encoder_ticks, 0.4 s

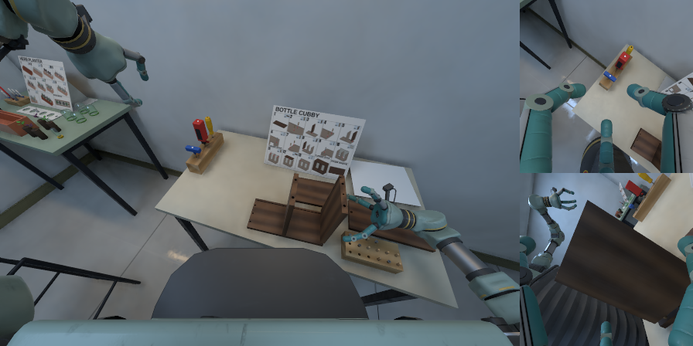R joints -3 55 -10 89 -55 85 -127, 386 -282 193, 23 97 3, 0 3 -100, 142, tips 0 -98 136, 86 49 135, -85 49 136. L joints 103 54 -70 104 -149 121 -36, 575 337 490, 60 10 -80, 65 -64 41, 64, tips 0 40 146, 35 -20 146, -35 -20 147. Torso joints 394. Base. Head 0 49. Camera 103 -1 686, 66 0 -75, 0 -100 0
2015,2670,1932,3062,1422,3021,598,142,0,-98,136,86,49,135,-85,49,136,3222,2665,1257,3229,356,3429,1640,64,0,40,146,35,-20,146,-35,-20,147,394,0,0,2048,2049,2603

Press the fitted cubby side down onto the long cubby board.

2016,2670,1932,3056,1422,3027,592,142,0,-98,136,85,49,135,-85,49,136,3225,2661,1255,3230,354,3433,1642,64,0,40,146,35,-20,146,-35,-20,147,394,0,-7,2035,2049,2603
